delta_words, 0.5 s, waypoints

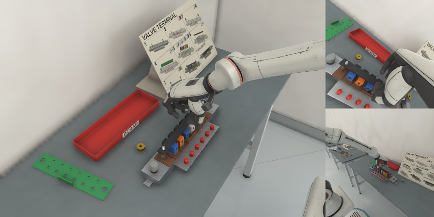R 62 766 736, -1 100 1, -83 -1 56, 16, tips 24 40 154, 24 93 156, 9 62 106, -14 57 94, -30 56 84. Base. Camera 1695, -1 69 72, 100 1 0

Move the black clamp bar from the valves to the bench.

R down 34 tipaway 1 cw 1 tipleft 1t500499500i500500500m500501500r500500500l500500500 B500500500
